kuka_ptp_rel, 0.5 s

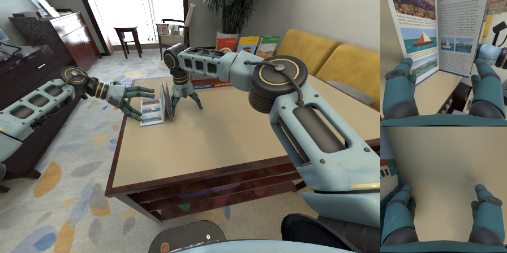R joints 107 6 -113 50 111 -90 128, 587 -86 821, 0 -12 -99, 3 -99 12, 112, tips 18 -66 131, 19 66 131, -19 66 131, -19 -66 131. L joints 83 41 -77 72 -50 69 -64, 580 89 867, 3 -81 -58, 2 -58 81, 112, tips 18 66 131, 19 -65 131, -19 -65 132, -19 66 131. Torso joints 494. Base. Camera 132 -14 1194, 67 -13 -73, -19 -98 0

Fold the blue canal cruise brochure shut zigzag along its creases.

R: PTP_REL {A1 1.75, A2 4.15, A3 5.23, A4 5.61, A5 7.00, A6 6.18, A7 4.30}
L: PTP_REL {A1 -1.21, A2 1.35, A3 1.98, A4 -0.22, A5 2.67, A6 0.73, A7 -1.77}
L: SET_middle({middle_x 0.0, middle_y -1.4, middle_z -0.7})
SET_torso({t1 1.0})
